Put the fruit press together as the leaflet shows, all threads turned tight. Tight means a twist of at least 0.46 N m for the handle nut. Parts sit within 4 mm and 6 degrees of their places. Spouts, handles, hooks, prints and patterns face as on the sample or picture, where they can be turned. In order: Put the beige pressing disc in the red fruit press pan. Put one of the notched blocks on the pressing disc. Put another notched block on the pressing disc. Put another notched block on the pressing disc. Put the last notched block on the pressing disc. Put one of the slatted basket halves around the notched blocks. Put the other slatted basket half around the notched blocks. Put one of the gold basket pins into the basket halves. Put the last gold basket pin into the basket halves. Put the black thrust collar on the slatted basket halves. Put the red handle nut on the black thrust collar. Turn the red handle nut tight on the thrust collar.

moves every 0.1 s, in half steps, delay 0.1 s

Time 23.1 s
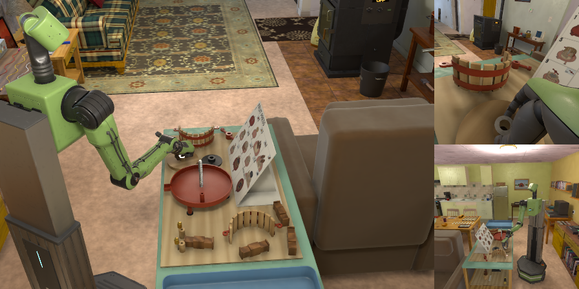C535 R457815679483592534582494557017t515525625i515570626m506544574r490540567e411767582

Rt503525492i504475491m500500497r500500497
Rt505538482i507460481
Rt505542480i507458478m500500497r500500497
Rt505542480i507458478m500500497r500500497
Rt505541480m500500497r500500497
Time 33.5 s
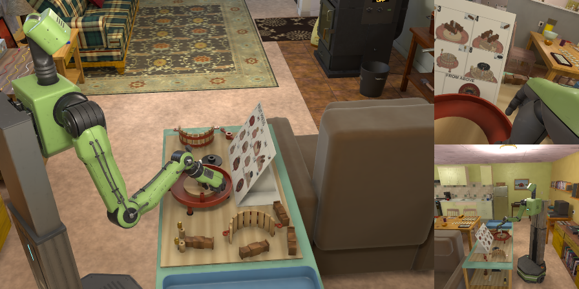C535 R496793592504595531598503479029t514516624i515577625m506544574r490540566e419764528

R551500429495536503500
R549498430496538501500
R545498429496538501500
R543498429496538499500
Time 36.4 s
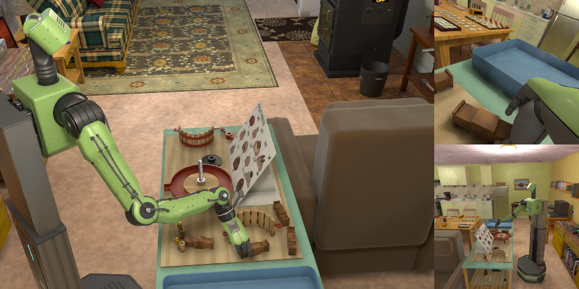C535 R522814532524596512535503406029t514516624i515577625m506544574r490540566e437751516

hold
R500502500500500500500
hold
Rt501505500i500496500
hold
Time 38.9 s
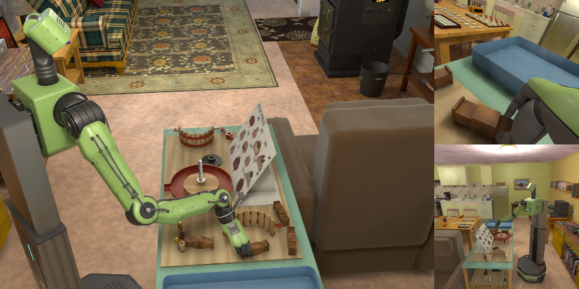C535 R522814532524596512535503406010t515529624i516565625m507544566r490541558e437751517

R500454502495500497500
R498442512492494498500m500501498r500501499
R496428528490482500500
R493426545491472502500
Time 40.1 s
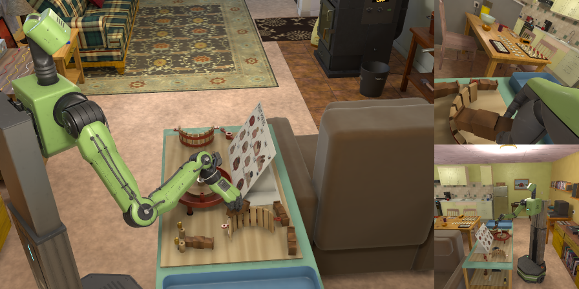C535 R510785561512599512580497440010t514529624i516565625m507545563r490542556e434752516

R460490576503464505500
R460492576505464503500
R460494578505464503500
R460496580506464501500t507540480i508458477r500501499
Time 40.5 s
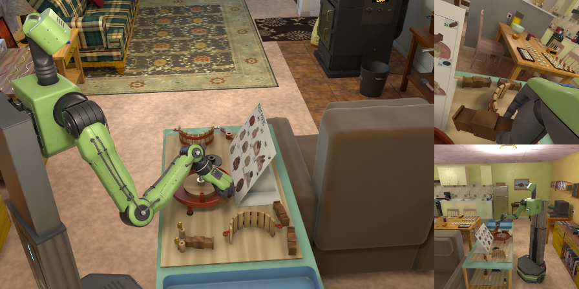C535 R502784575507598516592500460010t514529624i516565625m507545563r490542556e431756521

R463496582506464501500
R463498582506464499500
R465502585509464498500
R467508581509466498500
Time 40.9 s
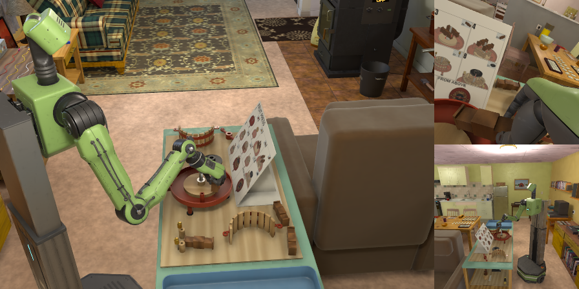C535 R494783594501598522599501488010t515529624i515565625m507545563r490543556e423763533

R473516576507468497500
R482528558505476497500
R492540529504488499500
R496538507
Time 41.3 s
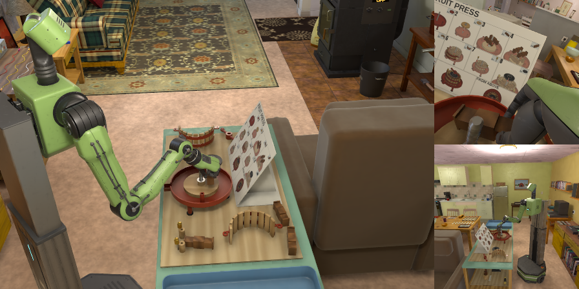C535 R490787606499597525600500505010t515529624i515565625m507545563r490543556e419766540

R498520500
hold
hold
hold
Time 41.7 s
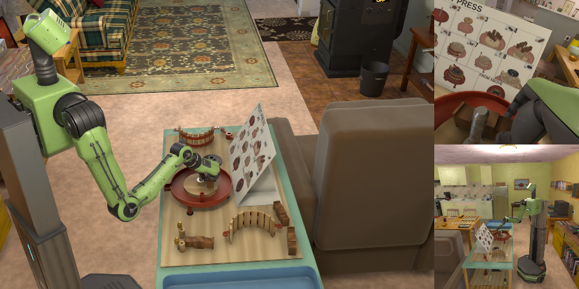C535 R490791606499596526600500506010t515529624i515565625m507545563r490543556e416766540

hold
R496506499507500495500
R494512499516500491500
R492516498519500487500
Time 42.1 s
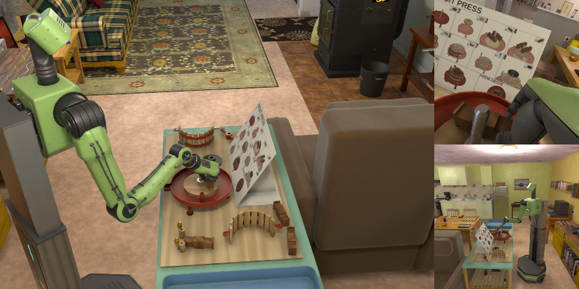C535 R489792606502595531600496505010t515529624i515565625m507545563r490543556e414767537

R494514499519500487500
R496510499512500492500
R498504500505500497500
hold
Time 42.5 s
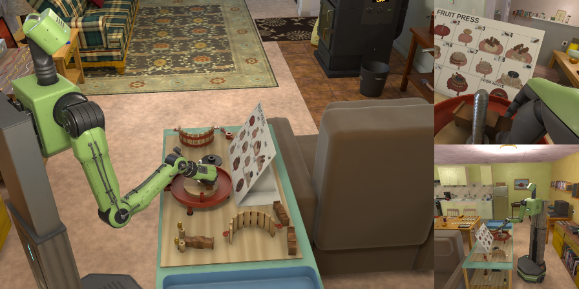C535 R489794606507592540599490505010t515529624i515565625m507545563r490543556e410767532

hold
R502500500
R502500500498500500500
hold
hold
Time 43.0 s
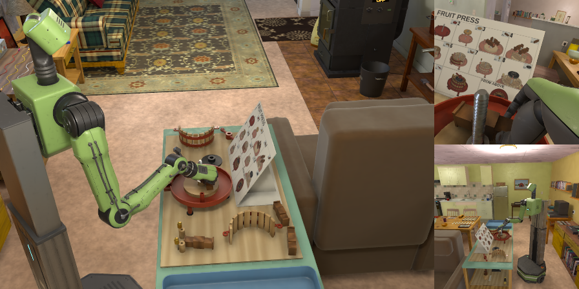C535 R489794606507592539599490505010t515529624i515565625m507545563r490543556e410767533

R502502498
R502502498498500502500
hold
hold
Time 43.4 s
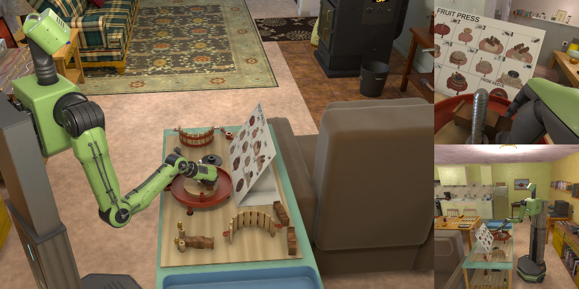C535 R489794606507592538599491505010t515529624i515565625m507545563r490543556e410767533

hold
Rt503522493i504477492
Rt500499500i500499500
Rt500499500i500502500
Rt500498500i499503500
R500500500t500498500i500503500
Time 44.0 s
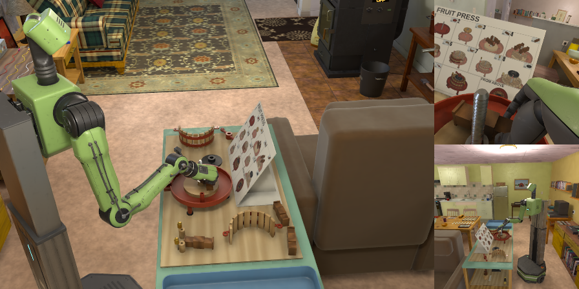C535 R489795606507592538599491505014t516526624i516567625m507545563r490543556e411767533

Rt500492500i500506500m500499503r500499502
Rt500493500i500506500m500499506r500499505
Rt500496500i500503500m500500506r500499505
Rm500500506r500499505
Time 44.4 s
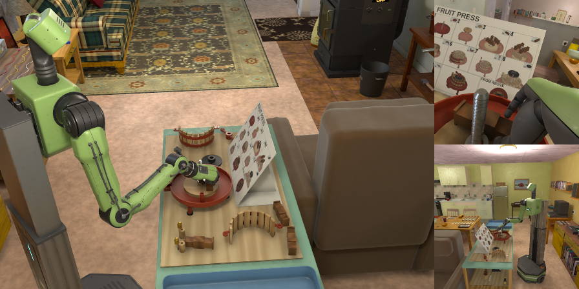C535 R489795606507592538599491505023t516520624i515574625m507544567r490542559e411767533

Rm500500505r500499505
R500500500r500499504
Rm500500502r500499503
hold
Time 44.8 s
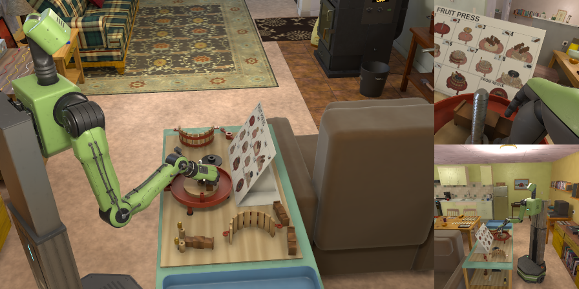C535 R489795606507592538599491505023t516520624i515573625m507544573r490541565e411767533

hold
R500478500500502498500
R504458499498502498500t499496500i499504500
R525454495488500498500
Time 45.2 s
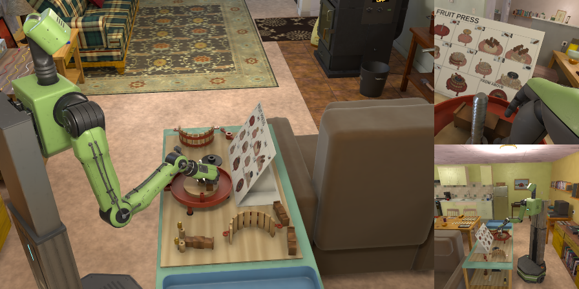C535 R489790606508592538599490504024t515519624i515574625m507544574r490540566e412766533

R551462492478500500500i500503500
R572468486469498502500t500499500
R584468478463498503500
R586462470462498505500
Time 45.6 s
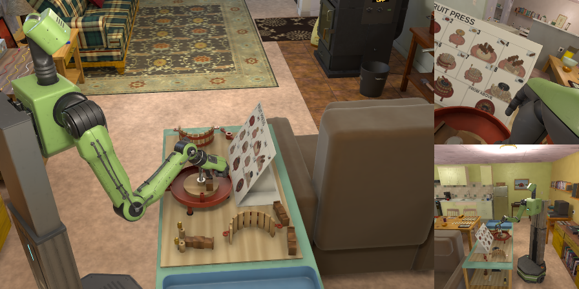C535 R503784602507598518599492507029t515516624i515577625m507544574r490540566e427763540

R584452466464498505500
R581444461464500507500
R576436456465500511500
R569430453469500514500
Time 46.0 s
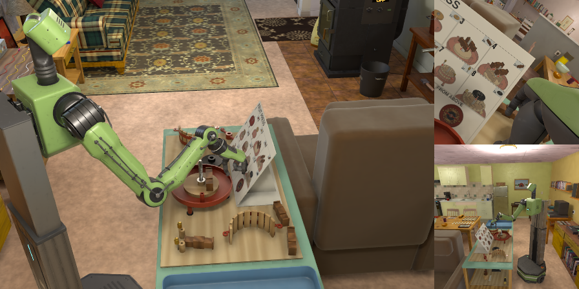C535 R517774595502600496600499509029t515516624i515577625m507544574r490540566e440756546

R561426449472502517500
R551420447474502517500
R541418449478500520500
R529426455484500519500
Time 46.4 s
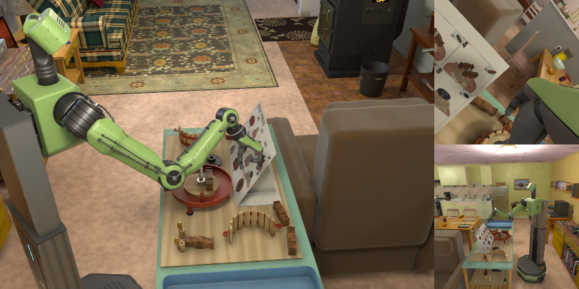C535 R529758584489597476599513507029t515516624i515577625m507544574r490540566e457743552

R520442463489500514500
R509468477495500507500
hold
hold
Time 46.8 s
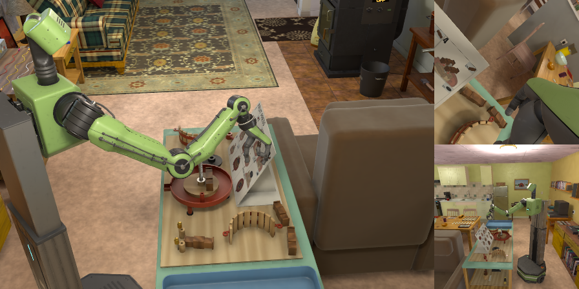C535 R532748578481593470597522506029t515516624i515577625m507544574r490540566e465732554

R498500500500500500500
hold
R500506500e500506500
R500516500e500516500
R500528500e500528500
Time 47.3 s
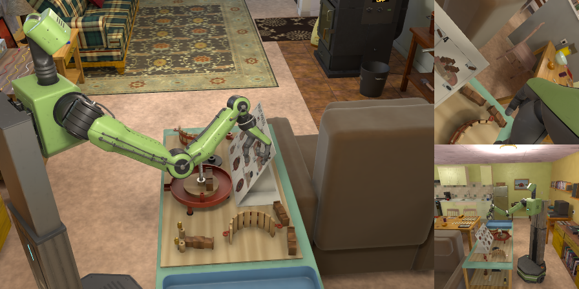C535 R532749577481593470597522506029t515516624i515577625m507544574r490540566e465733554

R500540500e500538500
R500550500e498546500
R500554500e496550499
R500552502e498548500
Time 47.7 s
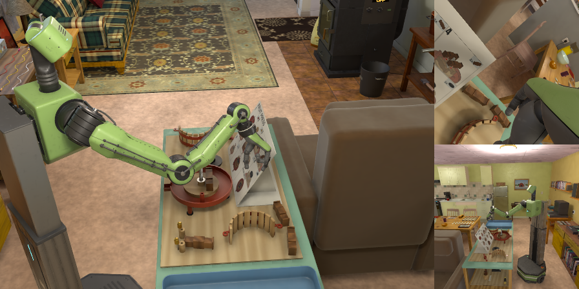C535 R532758577481593470597522506029t515516624i515577625m507544574r490540566e465743554

R500546502e498546500
R500542500e500544500
R500542500e500544500
R500544500e500544500
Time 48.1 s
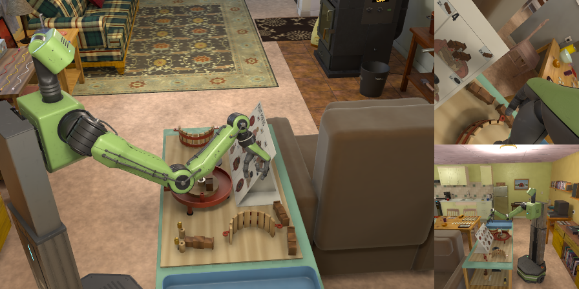C535 R532767578481593470597522506029t515516624i515577625m507544574r490540566e464750554

R498544500e500544500
R498542500e500542500
R500540500e500540500
R500540500e500540500
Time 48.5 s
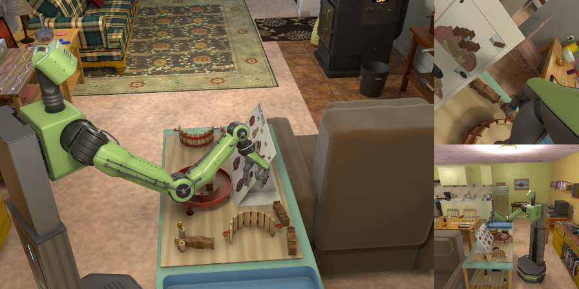C535 R532776578481593470597522506029t515516624i515577625m507544574r490540566e464759554

R500540500e500540500
R500538500e502540500
R500540500e502542500
R500542500e500544500
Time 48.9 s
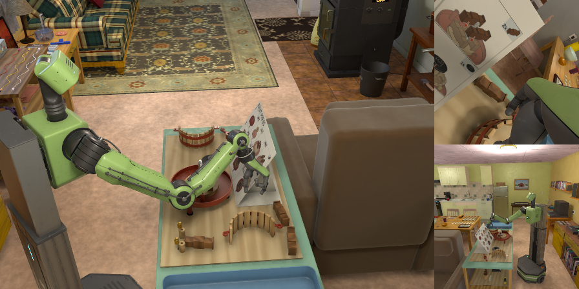C535 R532786578481593470597522506029t515516624i515577625m507544574r490540566e464770554

R500542500e500542500
R500534500e502538500
R498522500e504530501
R498510500
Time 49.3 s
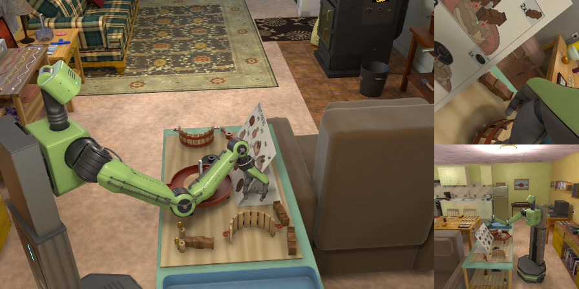C535 R532793578481593470597522506029t515516624i515577625m507544574r490540566e465777554

hold
hold
hold
hold
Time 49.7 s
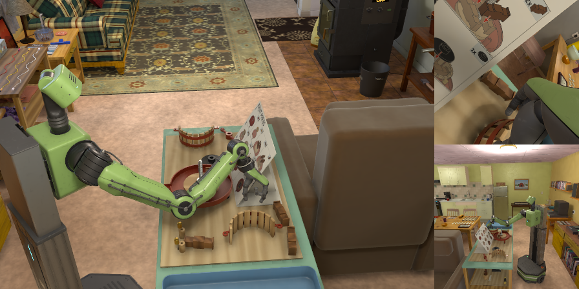C535 R532794577481593470597522506029t515516624i515577625m507544574r490540566e465779554

R521500508503498495500
R542500516506494489500
R562508529509490484500
R574520537511486478500
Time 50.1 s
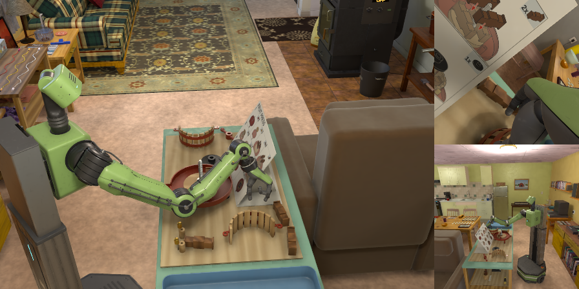C535 R540795581488595473598515511029t515516624i515577625m507544574r490540566e466777556

R579528542513486476500
R575528542513486474500
R560530535511488478500
R544528525507490483500
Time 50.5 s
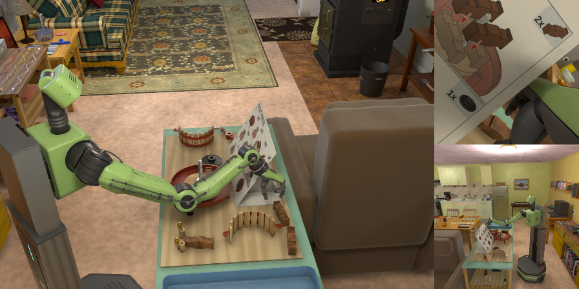C535 R556801589506598480598498520029t515516624i515577625m507544574r490540566e467775560

R524518515504494491500
hold
hold
hold
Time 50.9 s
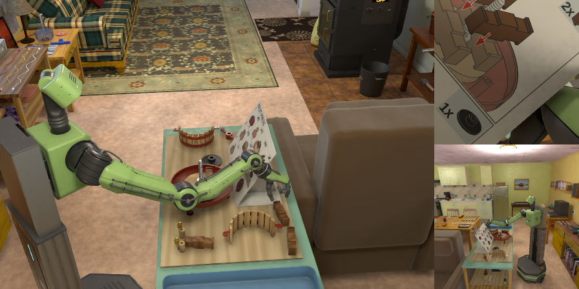C535 R559803591510598482597494523029t515516624i515577625m507544574r490540566e467774561

R500518502
R500536502
R498542500
R500536500
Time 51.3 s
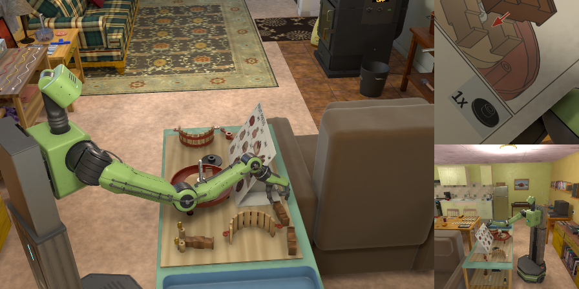C535 R559809591510598483597494523029t515516624i515577625m507544574r490540566e466776560

R500530500502500500500
R500528500
R498524500
R500520500
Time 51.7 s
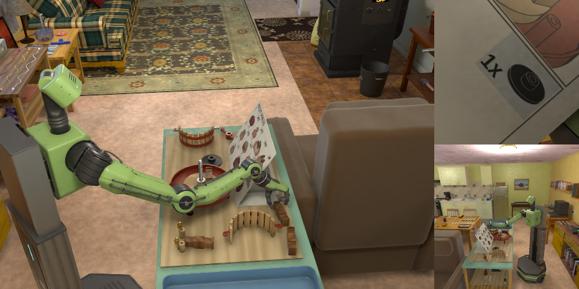C535 R559815591510598483597494523029t515516624i515577625m507544574r490540566e465778560

R500510500
hold
hold
Rt500504500i500496500
Rt500505500i500495500
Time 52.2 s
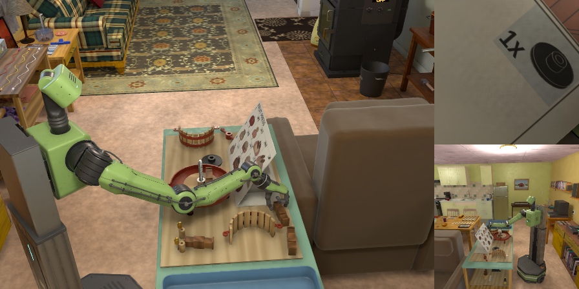C535 R559816591510598483597494523029t515516624i515577625m507544574r490540566e465778561

Rt500505500i500495500
Rt500504500i500495500
Rt500504500i500495500
Ri500495500
